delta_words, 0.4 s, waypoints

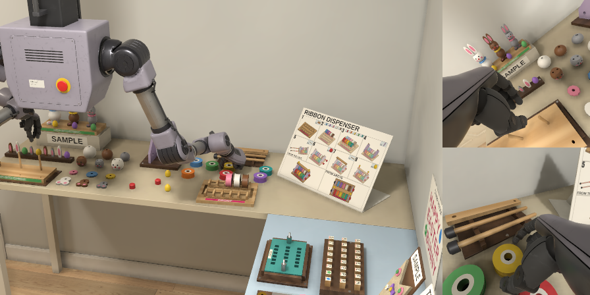R 40 1024 2149, -22 88 43, 91 3 41, 42, tips 15 7 124, 24 85 126, 5 44 74, -11 40 66, -27 37 59. L -759 874 2105, 0 100 0, -21 0 -98, 20, tips 15 -30 125, 22 -65 126, 5 -64 125, -11 -40 67, -27 -37 59. Base. Camera 1849, 0 40 92, 100 0 0

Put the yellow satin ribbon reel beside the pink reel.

R down 9 tipaway 0t500499500i500499500m500500500r500500500l500500500 L right 0 tipaway 0 open 1t500500500i500501500m500500500r500499500l500500500 B500500500
